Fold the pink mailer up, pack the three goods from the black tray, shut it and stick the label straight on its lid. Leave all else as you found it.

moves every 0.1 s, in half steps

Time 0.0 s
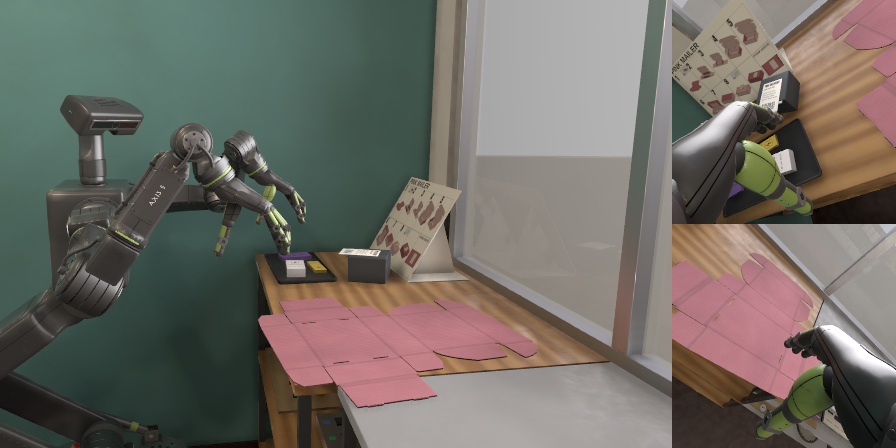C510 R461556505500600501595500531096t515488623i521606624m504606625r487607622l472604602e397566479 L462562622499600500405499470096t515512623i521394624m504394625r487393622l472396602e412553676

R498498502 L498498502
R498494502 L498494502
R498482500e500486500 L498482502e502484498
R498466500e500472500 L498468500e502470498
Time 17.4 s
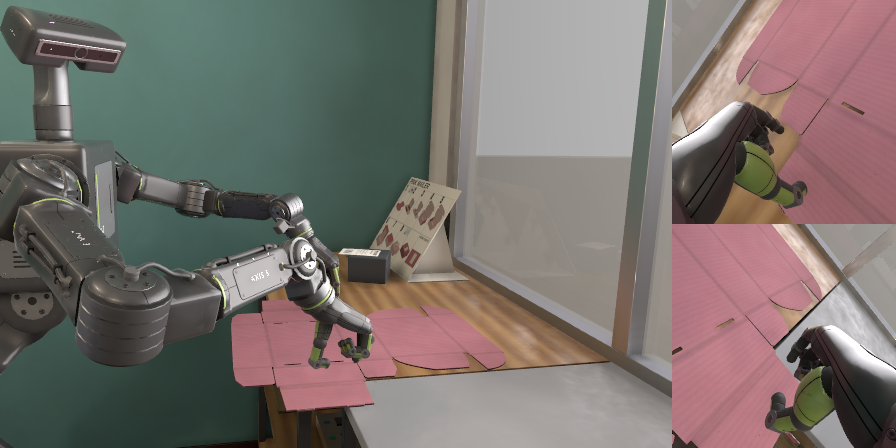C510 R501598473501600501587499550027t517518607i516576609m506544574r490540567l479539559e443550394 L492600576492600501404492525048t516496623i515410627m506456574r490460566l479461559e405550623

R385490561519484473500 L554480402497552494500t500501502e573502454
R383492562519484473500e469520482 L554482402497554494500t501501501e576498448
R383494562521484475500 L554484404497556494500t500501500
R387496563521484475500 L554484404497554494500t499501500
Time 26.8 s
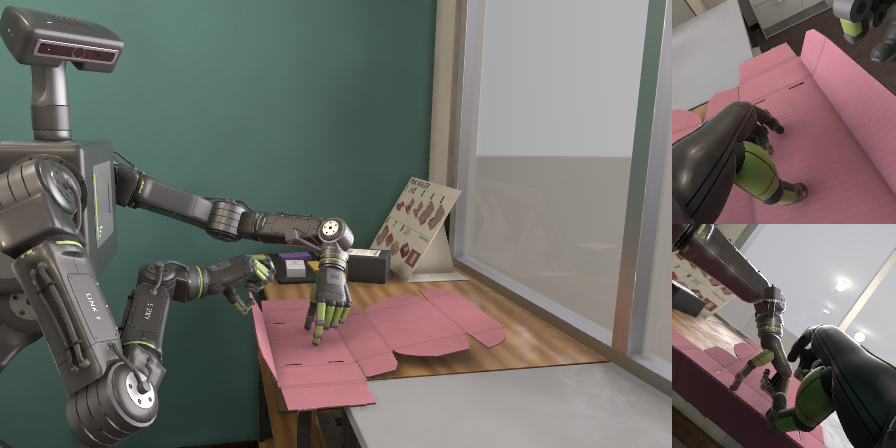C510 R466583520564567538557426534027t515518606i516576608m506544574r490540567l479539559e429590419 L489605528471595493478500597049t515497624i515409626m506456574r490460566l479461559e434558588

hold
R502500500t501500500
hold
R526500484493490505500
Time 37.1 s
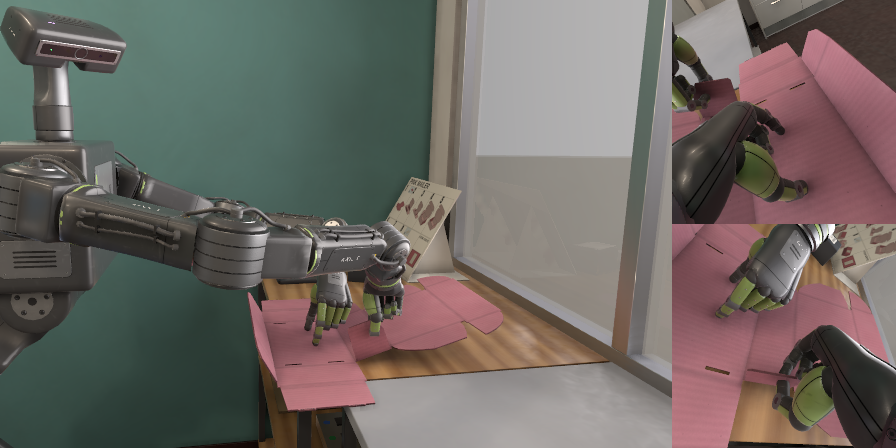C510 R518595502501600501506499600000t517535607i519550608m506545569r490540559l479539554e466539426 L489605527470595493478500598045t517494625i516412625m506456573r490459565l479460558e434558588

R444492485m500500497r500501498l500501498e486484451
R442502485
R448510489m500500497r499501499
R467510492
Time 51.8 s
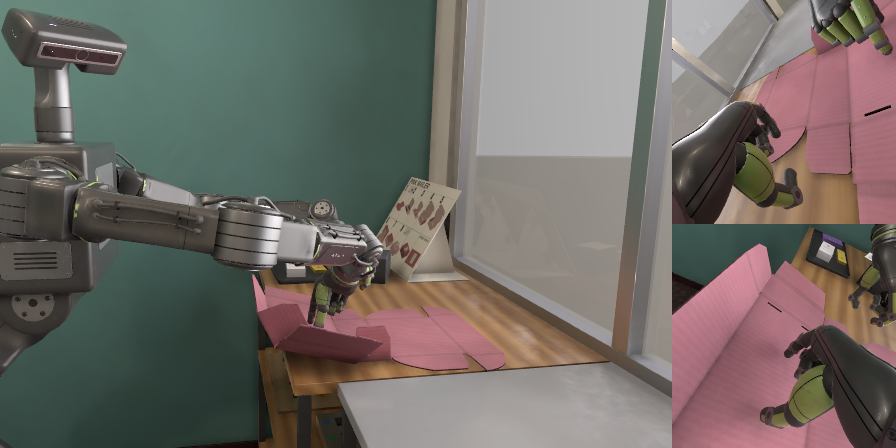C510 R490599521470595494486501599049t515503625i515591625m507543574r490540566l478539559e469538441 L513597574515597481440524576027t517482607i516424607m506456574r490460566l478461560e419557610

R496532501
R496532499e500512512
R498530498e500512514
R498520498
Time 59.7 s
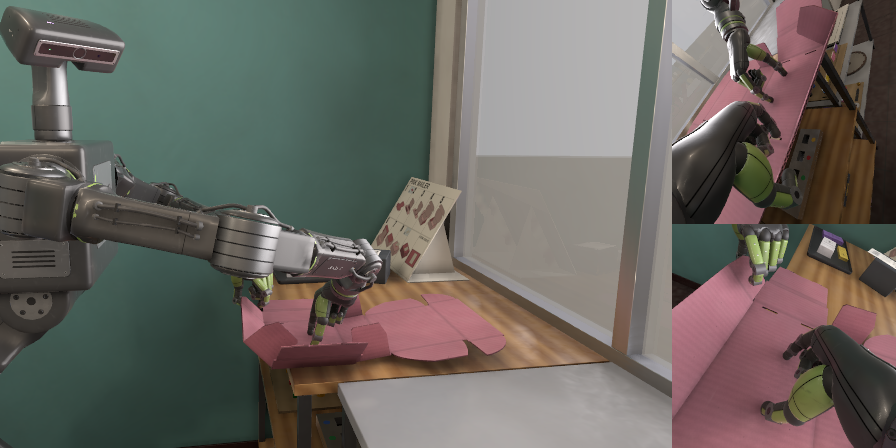C510 R490604522470595496486499599041t517509625i516587626m507544572r490540565l479539559e469541443 L455601553513598489424517563027t516482606i516424607m506456574r490460566l478461560e380552631

L542464497500522500500
L540466483500526500500
L534468467500528500500
L527474458500528500500
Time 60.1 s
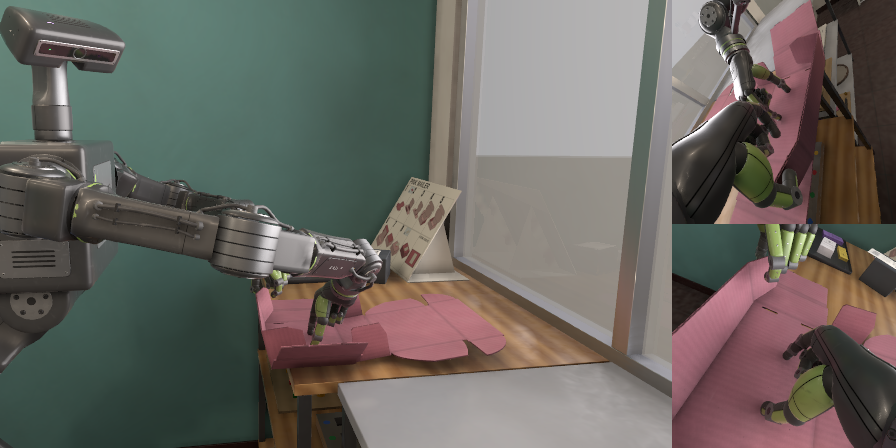C510 R490604522470595496486499599041t517509625i516587626m507544572r490540565l479539559e469541442 L463594550511598487438517576028t516483607i516424607m506456574r490460566l478461560e390551629

L516482452500528500500
L507490447500528500500
L501498445500528500500e546508478
L495506446500528500500e542508478
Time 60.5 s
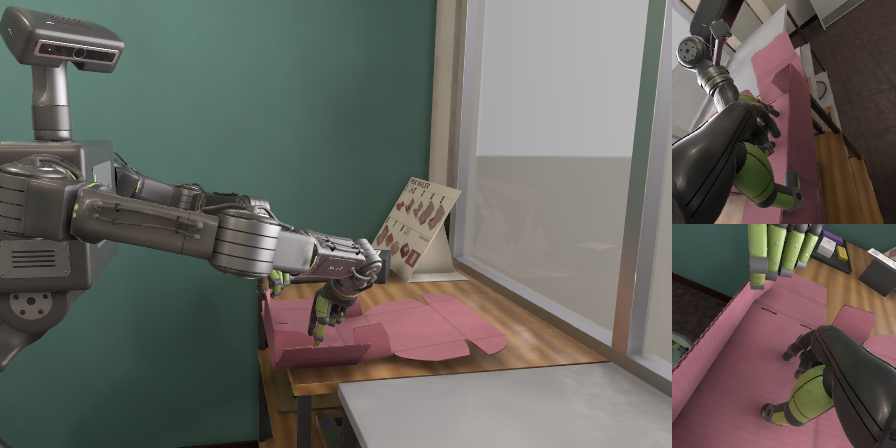C510 R490604522470595496486499599043t515506625i515584626m507544572r490540565l479539559e469541442 L464592540508599485455517588030t518485607i516424607m506456574r490460566l478461560e401553624

L488514443500528500500
L483522450500526500500t498497499
L477526463500524500500
L474532473502520502500i499497503
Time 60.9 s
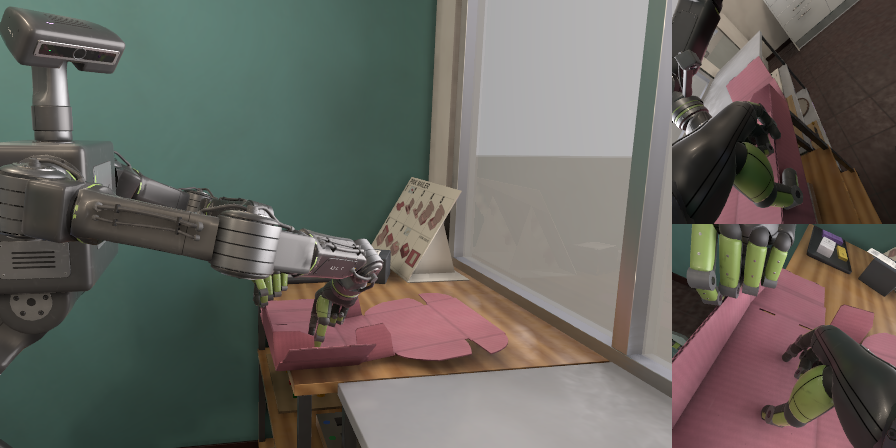C510 R491604522470595496486499599043t515505625i516583626m507544572r490540565l479539559e469541442 L461595529505598483474518595026t516482606i517425606m506456574r490460566l478461560e407556619

L484520486500512502500t498499500
L496506499500502502500t498500500
L516486516500488502500
L532464532500476500500m500500503
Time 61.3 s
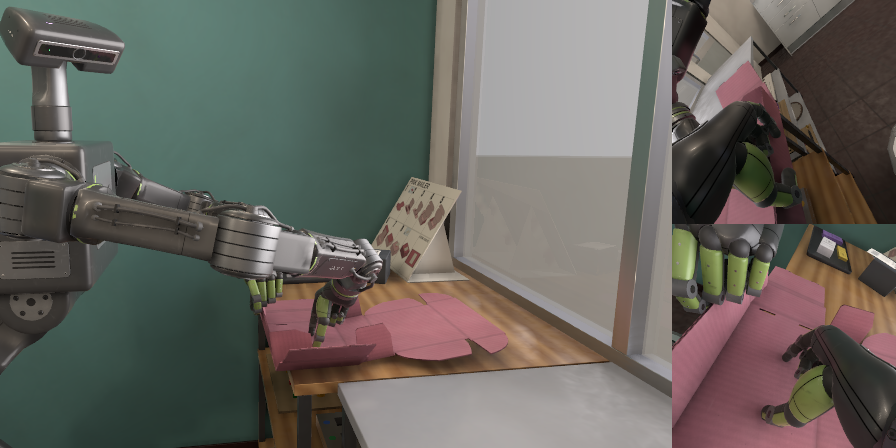C510 R491604522470595496486499599043t515505625i515583626m507544572r490540565l479539559e469541442 L459596528504598483477518596026t516481606i516424608m506456572r490460566l478461560e407556619

L534448542500472500500t499501500m500500502
L526438543500474500500t500501500m500500501
L517426538500478500500t500501500
L510422533500482500500t501501500m500500499
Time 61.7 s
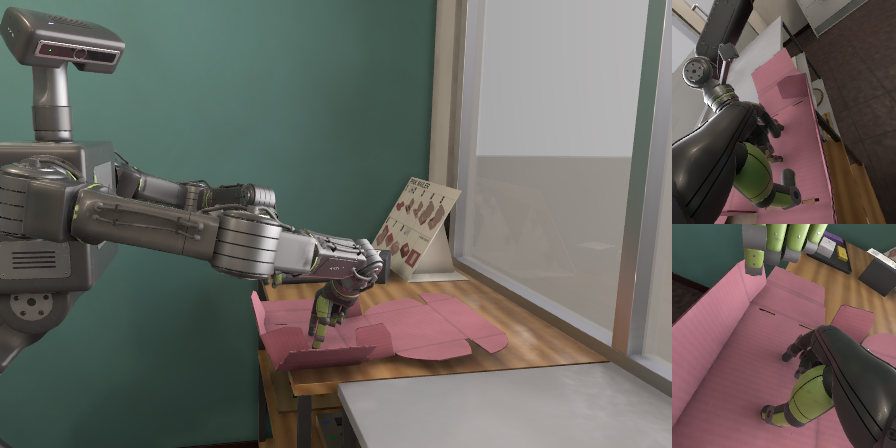C510 R491604522470595496486499599043t515505625i516583626m507544572r490540565l479539559e469541442 L466583537508598484457518589027t515482606i516424608m506456575r490460566l478461560e405550623

L505450522500490500500
L501482506500496500500
hold
hold
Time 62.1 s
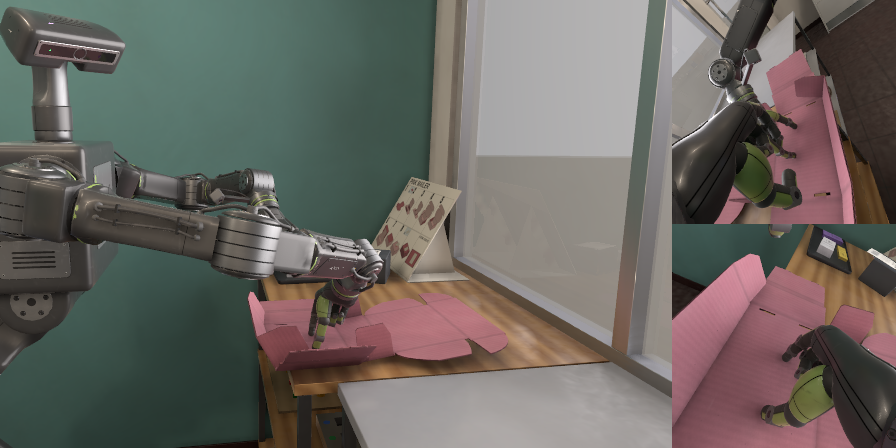C510 R491604522470595496486499599043t515505625i516583626m507544572r490540565l479539559e469541442 L467576540509598485453518586028t516483606i516424608m506456574r490460566l478461560e404547624

hold
hold
L498500500
hold
hold
L498498500
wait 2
L486512550496500497500
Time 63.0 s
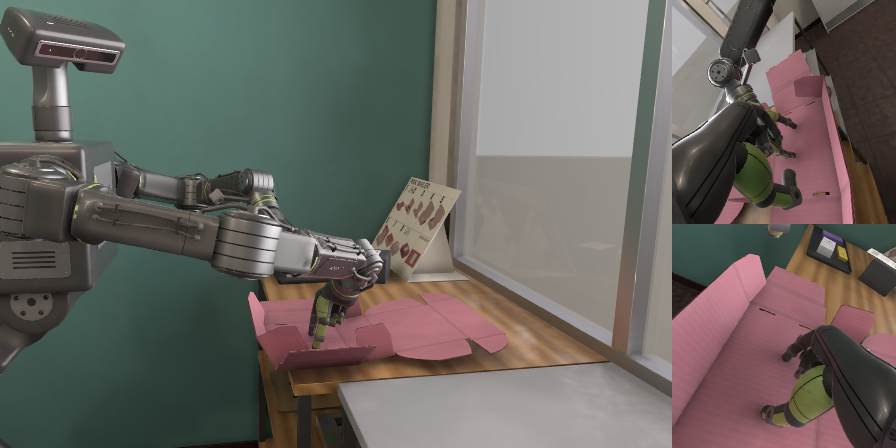C510 R491604522470595496486499599043t515505625i516583626m507544572r490540565l479539559e469541442 L467576541509598484453518586028t516482606i516424608m506456574r490460566l478461560e404547624

L475526602489500493500e397492542
L470532623485500492500
L472534623487500492500
L477548616489498493500
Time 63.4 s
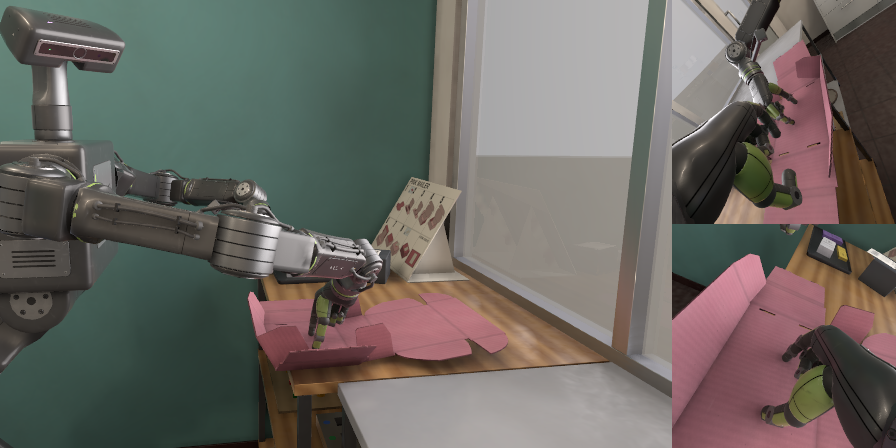C510 R491604522470595496486499599043t515505625i516583626m507544572r490540565l479539559e469540442 L462584567515596474454530584028t516483606i516424608m506456574r490460566l478461560e381545633

L482558607489496493500
L483568601491492495500
L484568591493490495500
L489542554
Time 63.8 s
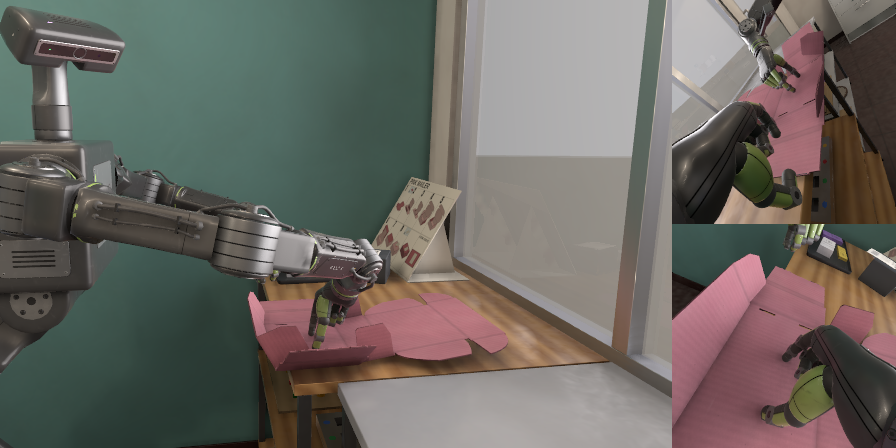C510 R491604522470595496486499599043t515505625i516583626m507544572r490540565l479539559e469540442 L459597586520593469450537579028t516483606i516424608m506456574r490460566l478461560e369544634

L496512519
hold
L501498496
hold
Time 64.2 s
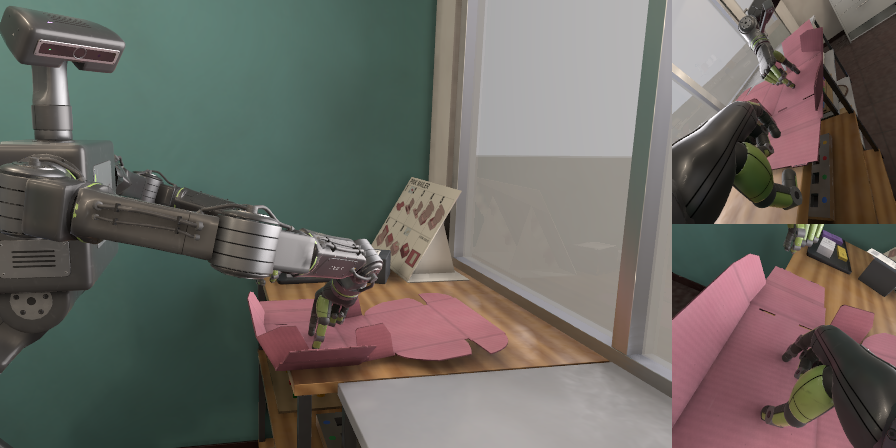C510 R491604522470595496486499599043t515505625i516583626m507544572r490540565l479539559e469540442 L459599589520593469450537578028t516483606i516424608m506456574r490460566l478461560e368545634

hold
L501498496
hold
hold
hold
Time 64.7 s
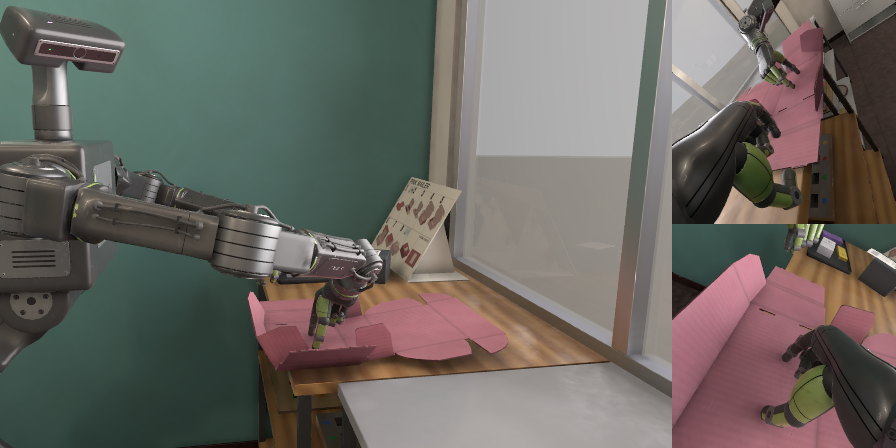C510 R491604522470595496486499599043t515505625i516583626m507544572r490540565l479539559e469540442 L459599588520593469450537578028t516483606i516424608m506456574r490460566l478461560e368545634

L487472465507488505500
L475450431513478510500
L473450419513476510500
L481462420511476509500
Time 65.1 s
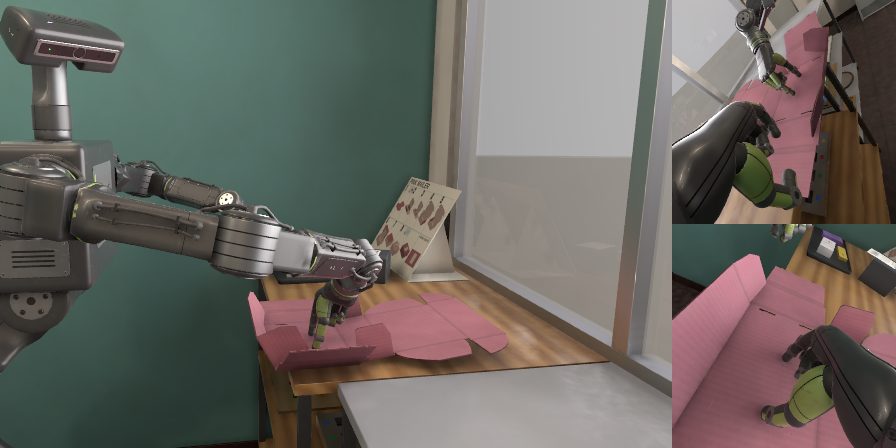C510 R491604522470595497486499599043t515505625i515583626m507544572r490540565l479539559e469541442 L454591577518596479439528574028t516483606i516424608m506456574r490460566l478461560e365538635

L487472419507476509500
L494486412505478507500
L498498407505478507500e561540492
L503512413505478505500e571554485
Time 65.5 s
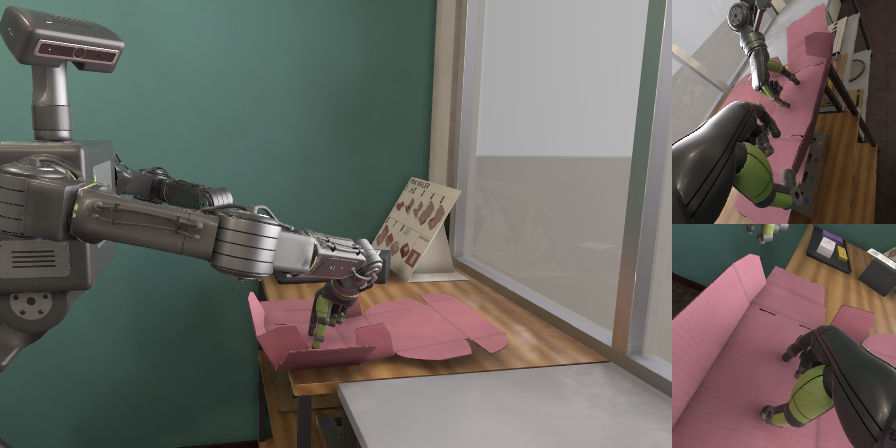C510 R491604522470595496486499599043t515505625i515583626m507544572r490540565l479539559e469541442 L452588559515598487426520564028t516483606i516424608m506456574r490460566l478461560e373543634

L504526425504480503500e568562477
L504546455502488502500
L504558487
L515546506500504500500
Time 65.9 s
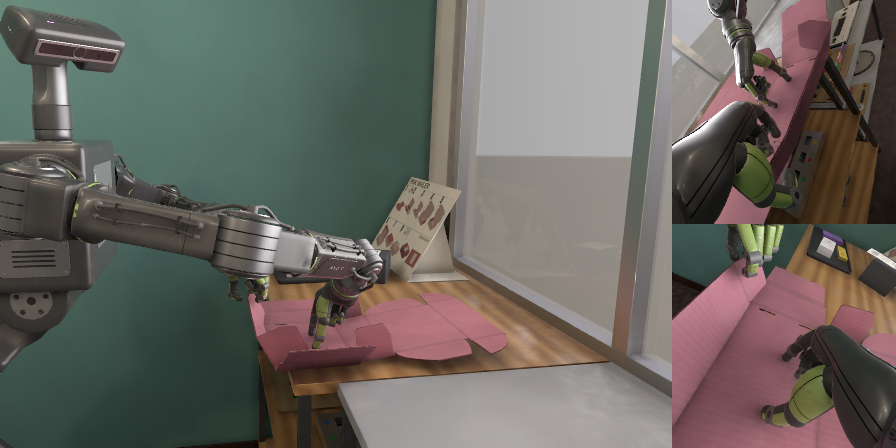C510 R491604522470595496486499599043t515505625i516583626m507544572r490540565l479539559e469540442 L453599549514599490420517558028t516483606i516424608m506456574r490460566l478461560e382554630

L528524512500510500500
L540502513500514500500
L546488510500520500500
L548482500500526500500
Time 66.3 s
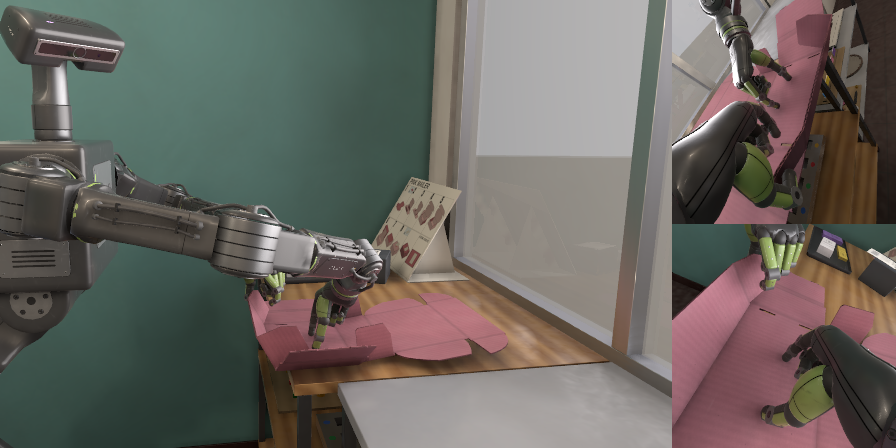C510 R491604522470595496486499599043t515505625i516583626m507544572r490540565l479539559e469540442 L462599551512599489428517568028t516483606i516424608m506456574r490460566l478461560e386553629

L549484486500532500500
L541486472500536500500
L534488463500536498500
L522490455500536500500t500499500
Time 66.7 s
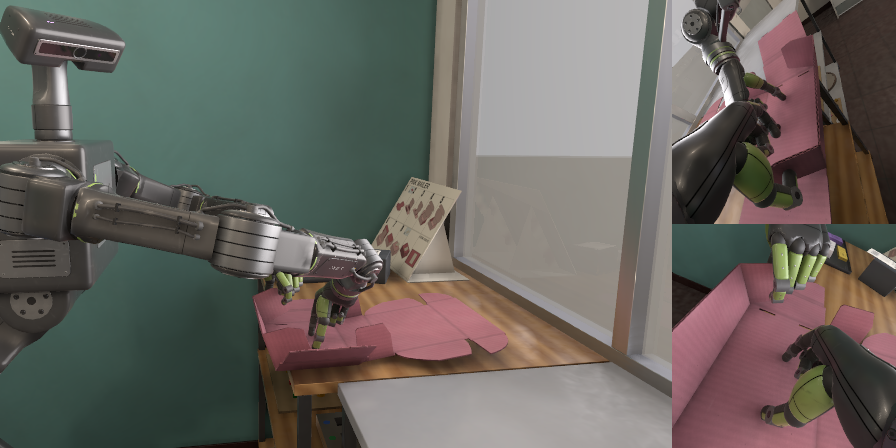C510 R491604522470595496486499599043t515505625i516583626m507544572r490540565l479539559e469540442 L470597544509599485449517584028t516483607i516424608m506456574r490460566l478461560e398553625

L512492450500536500500
L499494448500530500500
L489494447500526500500e536502479
L479498448500520500500
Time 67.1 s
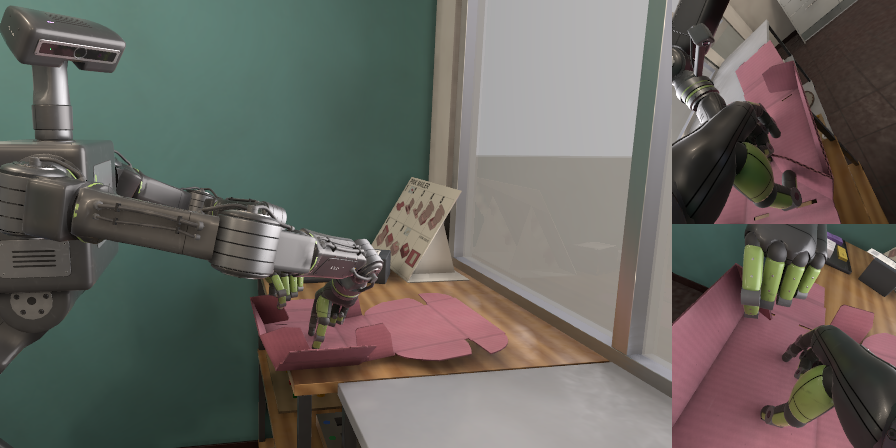C510 R491604522470595496486499599044t515505625i516583626m507544572r490540565l479539559e469540442 L469596533505599484469517594028t516483607i516424608m506456574r490460566l478461560e408555619

L474502453500512500500
L471504461500508500500t501499499
L470506468500508500500
L480504483
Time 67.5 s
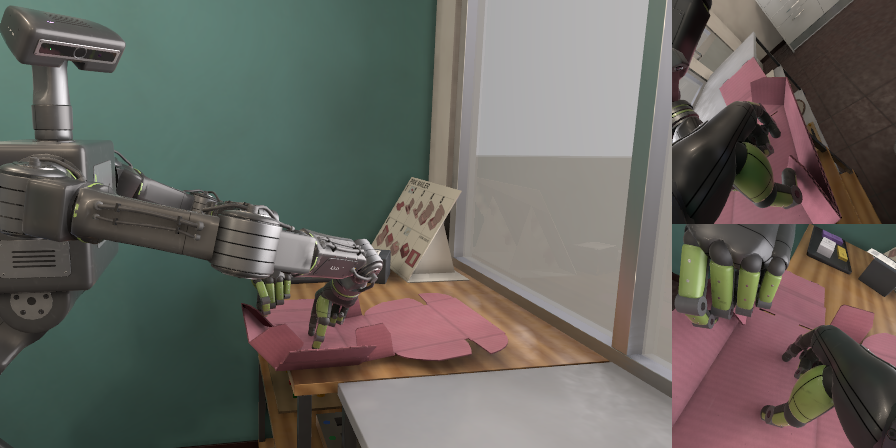C510 R491604522470595496486499599043t515505625i516583626m507544572r490540565l479539559e469540442 L463597525505599484476517596027t516482606i516424608m506456574r490460566l478461560e411556616

L494498499
L515482518498494500500
L532464532498490500500t500501500
L533450540500488500500
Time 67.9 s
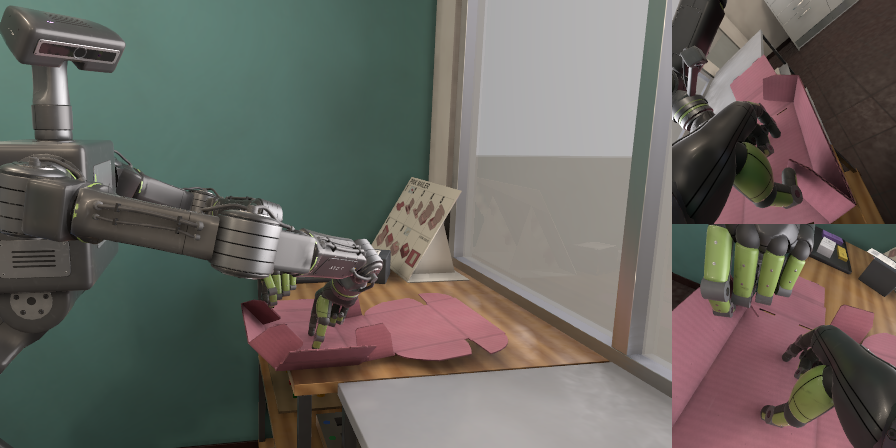C510 R491604522470595496486499599043t515505625i516584626m507544572r490540565l479539559e469540442 L467592530505598483471517594027t516482606i516424608m506456574r490460566l478461560e410555617

L526444541500486500500
L517432540500486500500
L510428533500486500500
L505452520500490500500
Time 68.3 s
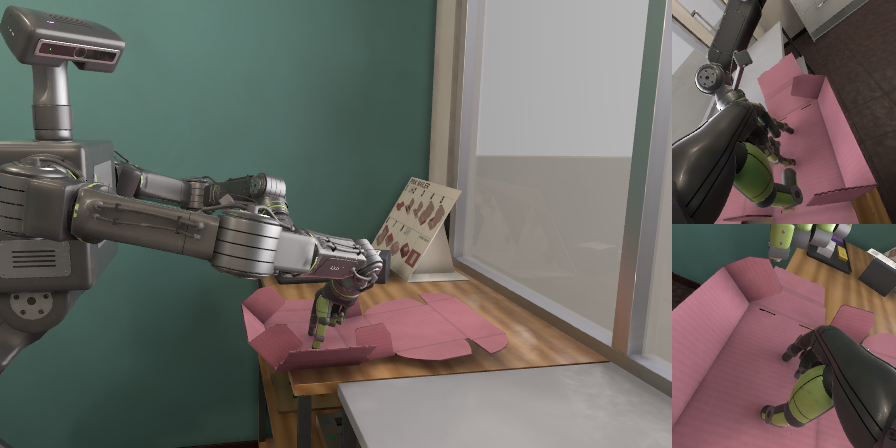C510 R491604522470595496486499599043t515505625i516584626m507544572r490540565l479539559e469540442 L471578538507598484461518591027t516482606i516424608m506456574r490460566l478461560e409548621

L501482506
hold
hold
hold
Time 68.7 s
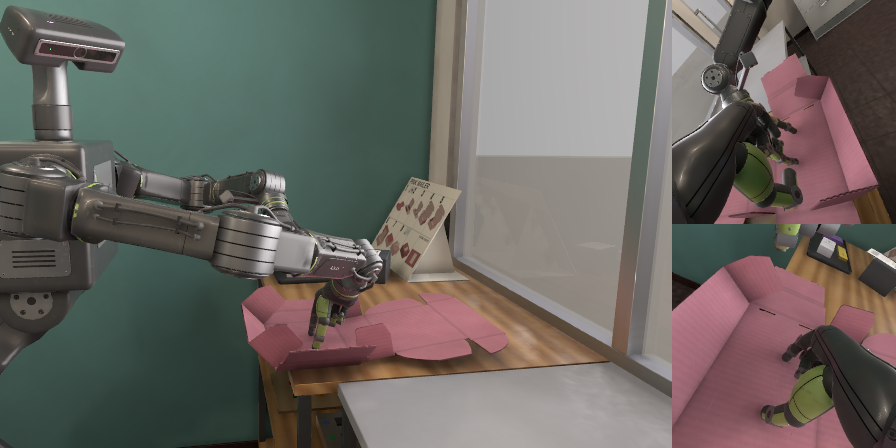C510 R491604522470595496486499599043t515505625i516584626m507544572r490540565l479539559e469540442 L471577538507598484461517590027t516482606i516424608m506456574r490460566l478461560e409547621

hold
L500500502
hold
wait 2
L478512549496494497500e444496532
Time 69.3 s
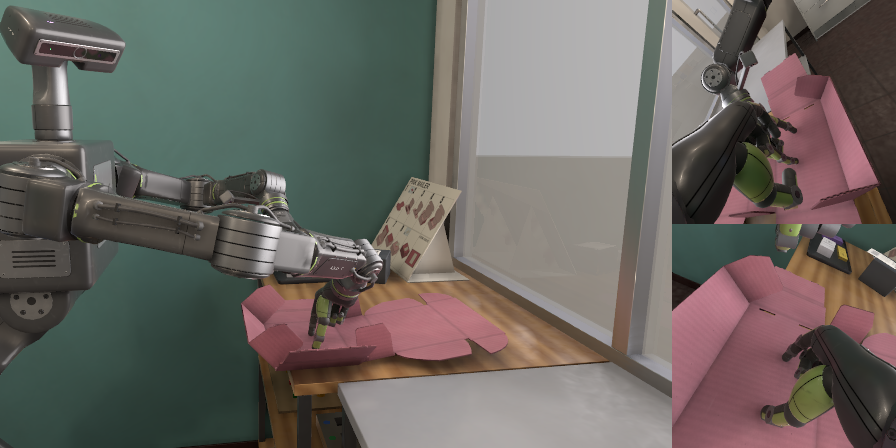C510 R491604522470595496486499599043t515505625i516584626m507544572r490540565l479539559e469540442 L471577538507598484461517590027t516482606i516424608m506456574r490460566l478461560e408547621

L459524600489488493500e386494555
L451526619485486492500e366490552
L453530617485486492500
L462544612489488493500
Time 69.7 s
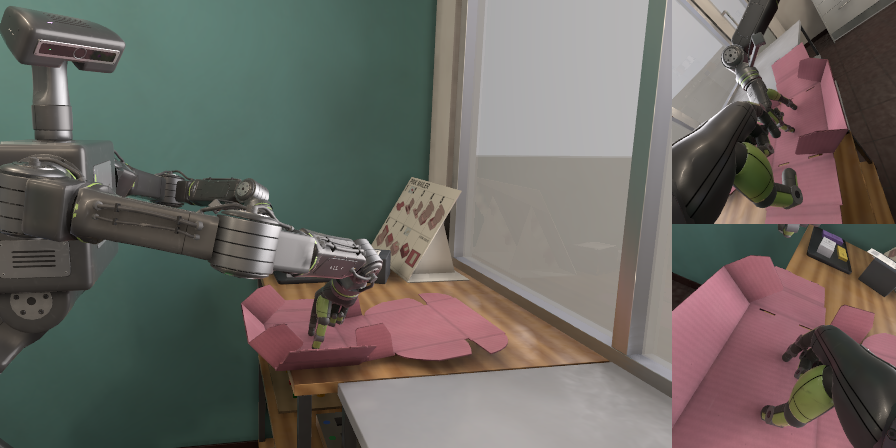C510 R490604522470595496486499599044t515505625i515583626m507544572r490540565l479539559e469540442 L462583561514596475453529584027t516482606i516424608m506456574r490460566l478461560e382545632

L472558607491488493500
L477566602491490495500
L480568593493490495500
L487542554496494497500
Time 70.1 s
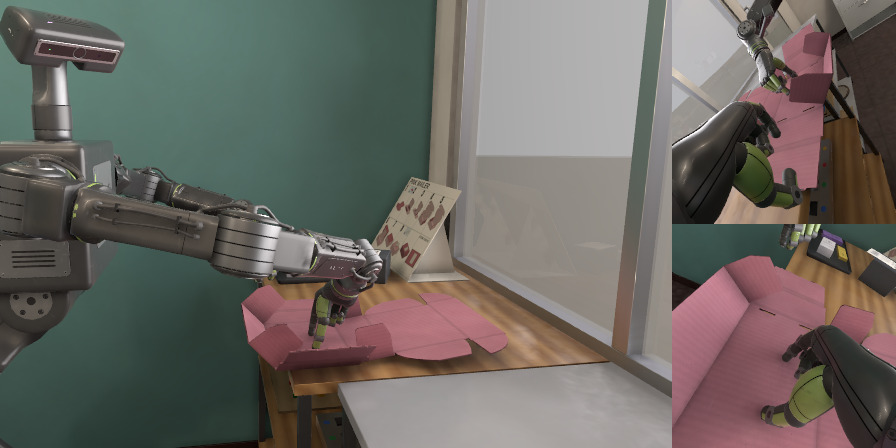C510 R491604522470595496486499599044t515505625i516583626m507544572r490540565l479539559e469540442 L458597584521593470448537577027t516482606i516424608m506456574r490460566l478461560e367543634

L496514517
hold
hold
hold
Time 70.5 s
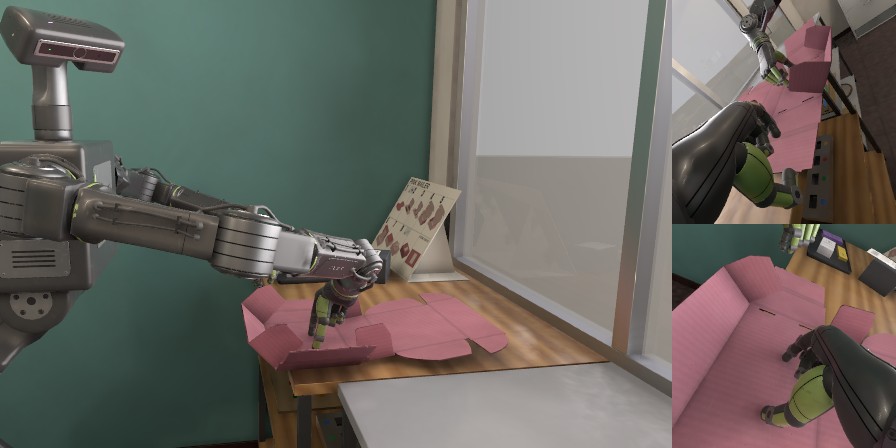C510 R491604522470595496486499599044t515505625i516583626m507544572r490540565l479539559e469540442 L457599586521593469447538576027t516482606i516424608m506456574r490460566l478461560e366543634

hold
hold
L499496496
hold
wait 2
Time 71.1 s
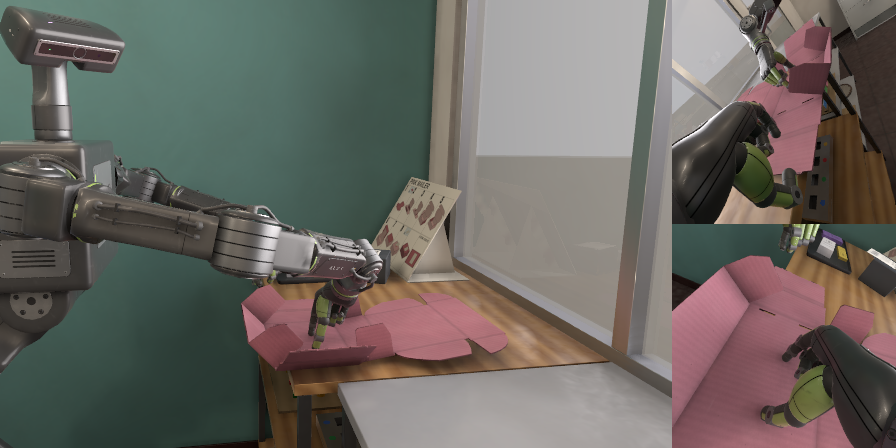C510 R491604522470595497486499599044t515505625i516583626m507544572r490540565l479539559e469540442 L457598586521593469447538576027t516482606i516424608m506456574r490460566l478461560e366543634

L502524498
L501546496
L503554492
L505548489
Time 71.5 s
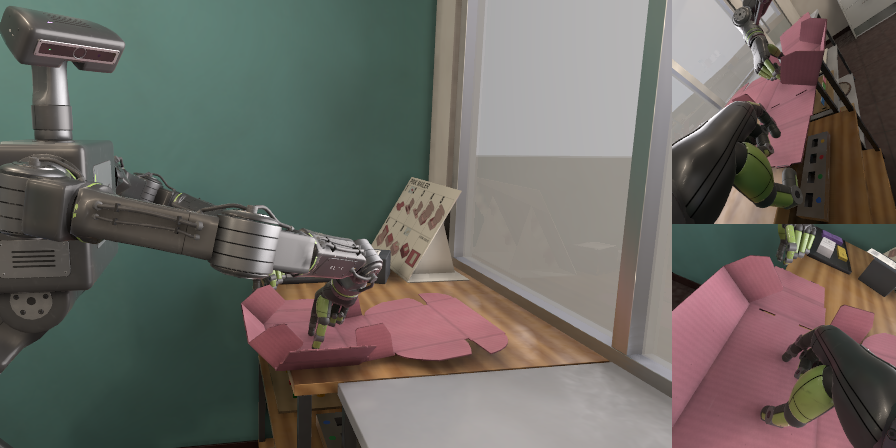C510 R491604522470595497486499599044t515505625i516583626m507544572r490540565l479539559e469540442 L458606585521593469447538576027t516482606i516424608m506456574r490460566l478461560e368547633

L507530477
L509510462e516508498
L511488460
L512472466
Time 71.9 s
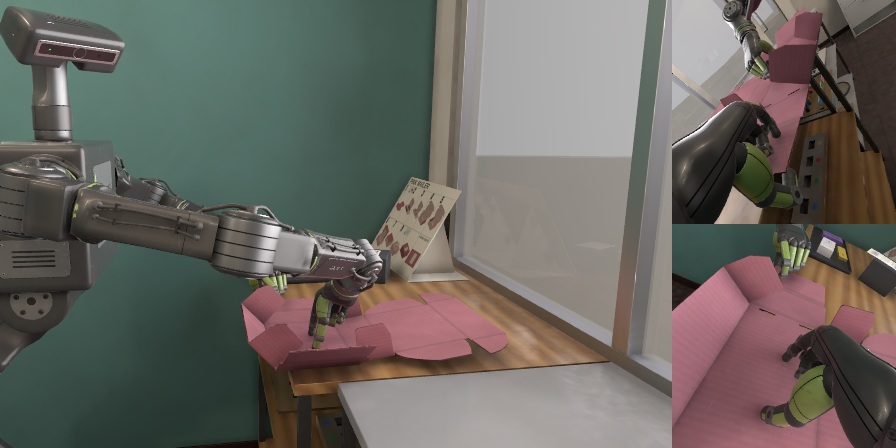C510 R491604522470595497486499599044t515505625i516583626m507544572r490540565l479539559e469541442 L460610578521593469447538576027t516482606i516424608m506456574r490460566l478461560e371550632

L510450472
L511430478
L515418476
L520416469t499500500
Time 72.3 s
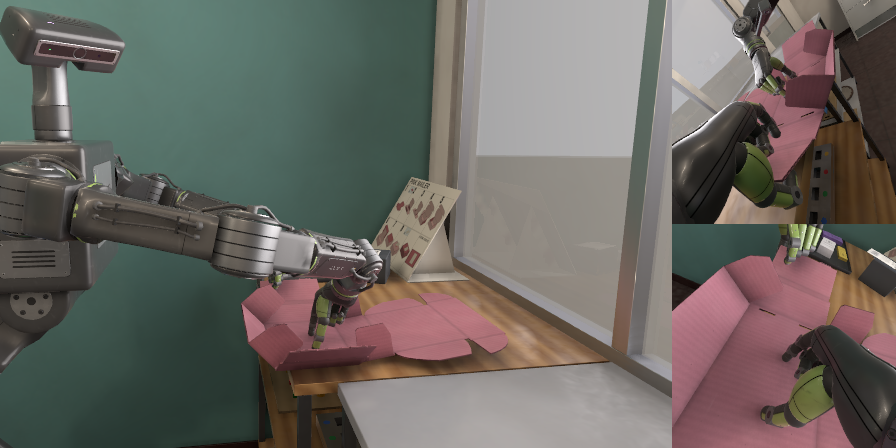C510 R491604522470595497486499599044t515505625i516583626m507544572r490540565l479539559e469541442 L462596573521593469447537576028t517482606i516424608m506456574r490460566l478461560e373546633

L521422459
L522428449
L520436441e542492497
L519446433e546492496
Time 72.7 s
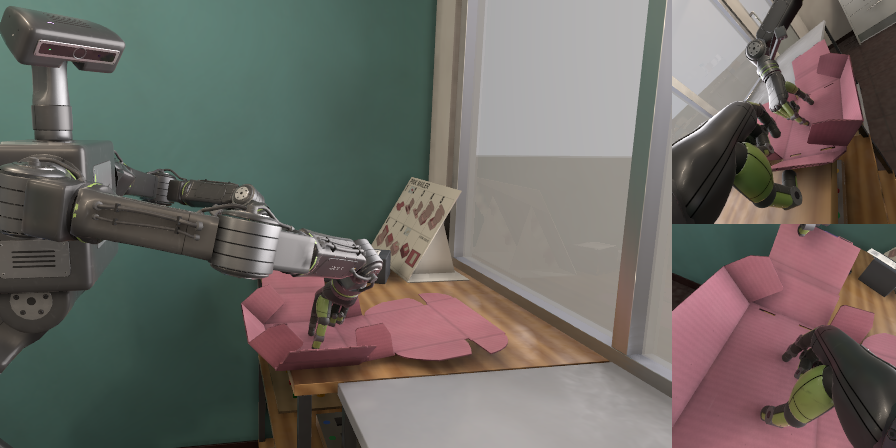C510 R491604522470595497486499599044t515505625i516583626m507544572r490540565l479539559e469540442 L466581563521593470447537577028t516483607i516424608m506456574r490460566l478461560e380544633

L517460431
L515470431
L515478433
L514482438498500498500
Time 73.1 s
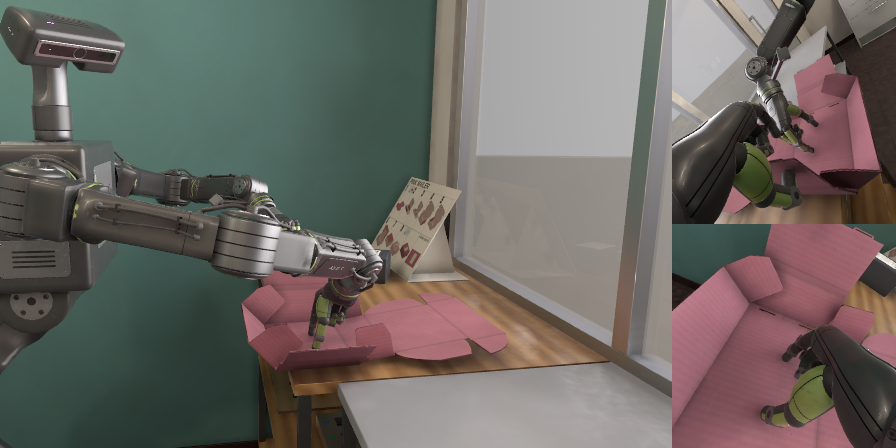C510 R491604522470595497486499599044t515505625i516583626m507544572r490540565l479539559e469541442 L470574548521593470447537577028t516483606i516424608m506456574r490460566l478461560e391544630

L509488462
L501494494t501500500
L490494532
L482490561
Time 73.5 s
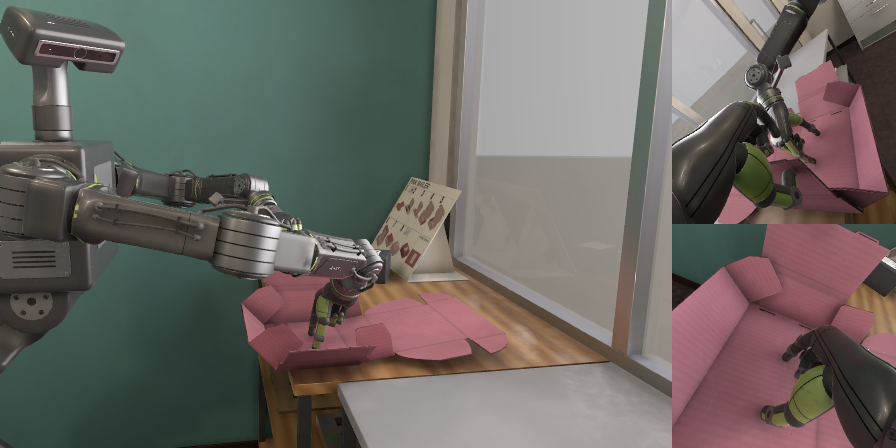C510 R491604522470595496486499599044t515505625i516584626m507544572r490540565l479539559e469540442 L470572546521593469448538576028t516483607i516424608m506456574r490460566l478461560e392544630

L480472577
L482460575
L488470546
hold
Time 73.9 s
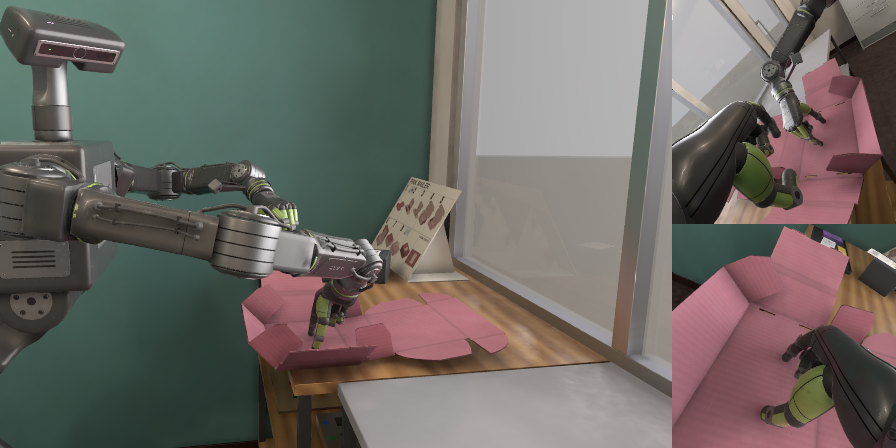C510 R491604522470595496486499599044t515505625i516583626m507544572r490540565l479539559e469541442 L467566561522592469448538576028t516483607i516424608m506456574r490460566l478461560e382540633

hold
hold
L500500500
hold
Lt500500501i500499502
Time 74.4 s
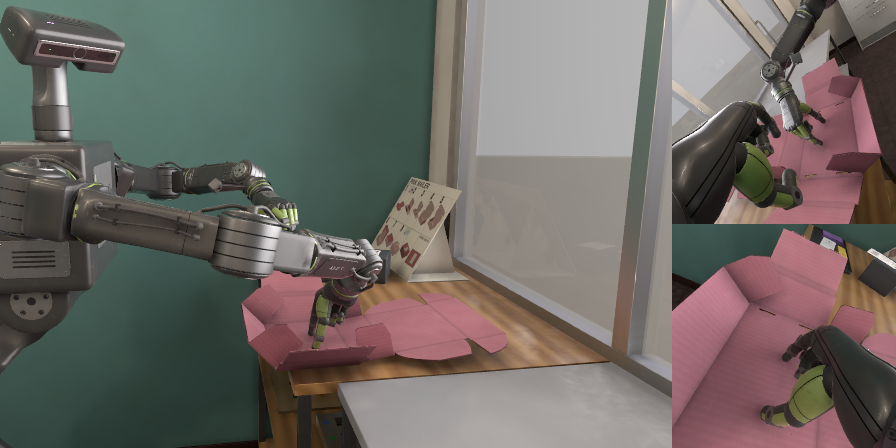C510 R491604522470595496486499599044t515505625i516583626m507544572r490540565l479539559e469541442 L467566561522593469448538576028t516483607i516423608m506456574r490460566l478461560e382540633

Lt501504508i499493510
Lt502513515i499483516
Lt500523515i499477513
Lt498524508i501483506
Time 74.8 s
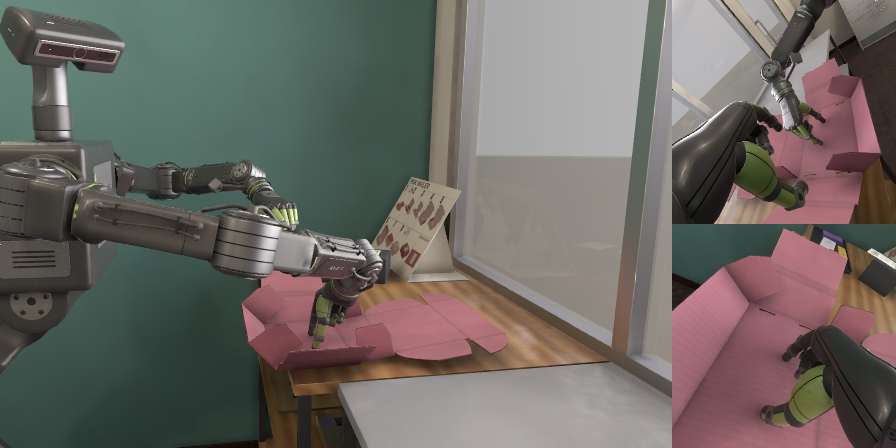C510 R491604522470595496486499599044t515505625i516584626m507544572r490540565l479539559e469541442 L467566561522593469448538576049t518495621i514405624m506456574r490460566l478461560e382540633

Lt500517502i501492501
Lt499507500i500495499
Lt499503500i500497499
hold
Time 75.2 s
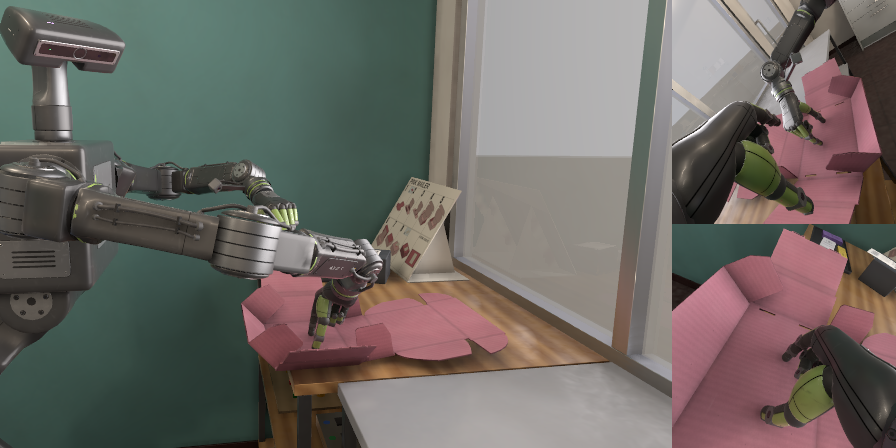C510 R491604522470595496486499599044t515505625i516584626m507544572r490540565l479539559e469541442 L467566561522593469448538576071t516512623i515395624m506456574r490460566l478461560e382540633

L512498500504502501500t499488501i500512501
L553496507513512506500t500484501i500517501e569502485
L588498509519522510500t500485501i500516501
L601506503525524505500t500488500i500513500
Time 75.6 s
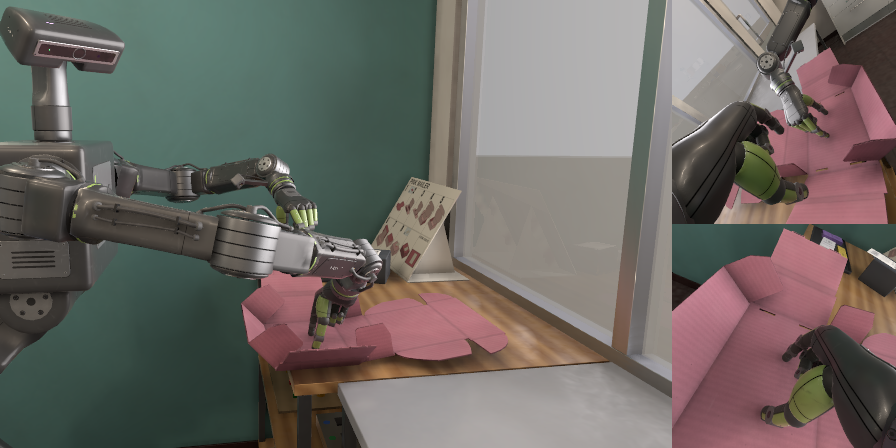C510 R491604522470595497486499599044t515505625i516583626m507544572r490540565l479539559e469541442 L480566562515596477455527585047t516496624i515412625m506456574r490460566l478461560e396541629

L596518493530522496500t500487500i500514500
L586530481534518483500t500487500i500513500
L581540471537516475500t500489500i500512500
L578546468538514469500t500491500i500504500e559500456
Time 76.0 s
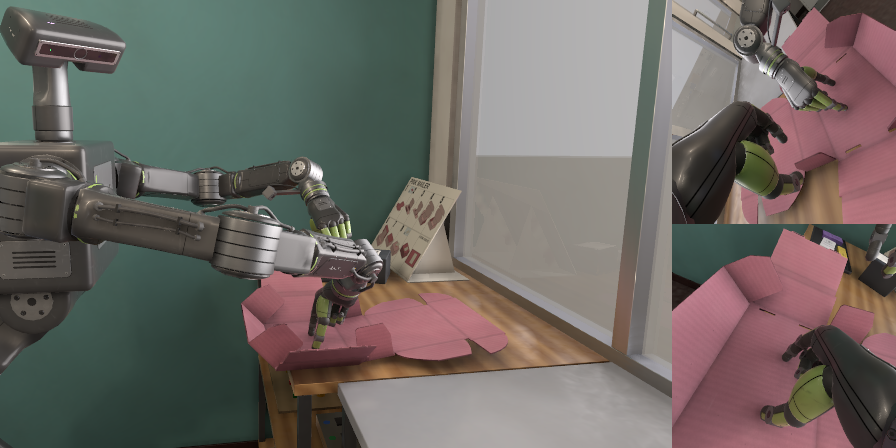C510 R491604522470595496486499599044t516505625i516584626m507544572r490540565l479539559e469541442 L497573559523597496469511594027t515483625i515426625m506456574r490460566l478461560e416542618

L567542469532512470500t500492500i500504500e544500464
L536524481520508481500t500497499i500506499
Lt499500500i500501500
Lt500492499i501507499
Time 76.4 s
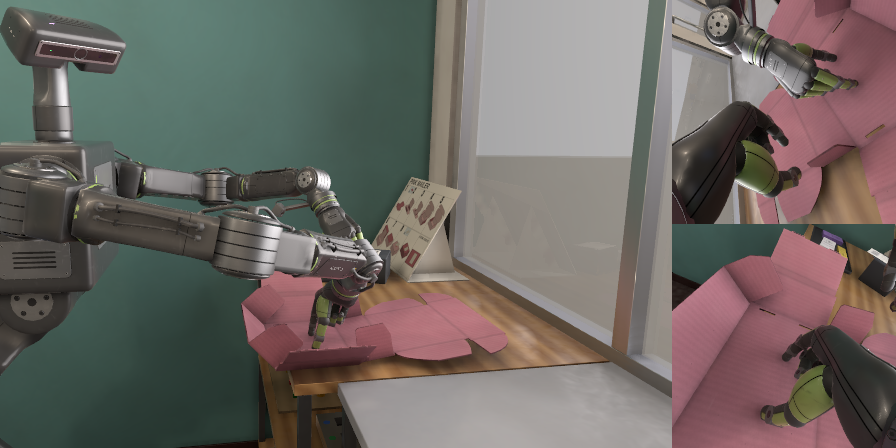C510 R491604522470595496486499599044t516505625i516584626m507544572r490540565l479539559e469540442 L507578555536593509476501597019t515477624i515431625m506456574r490460566l478461560e422541612

Lt500501500i500499500
Lt501493499i501507499
Lt500502501i499498501
L498500502i499498501
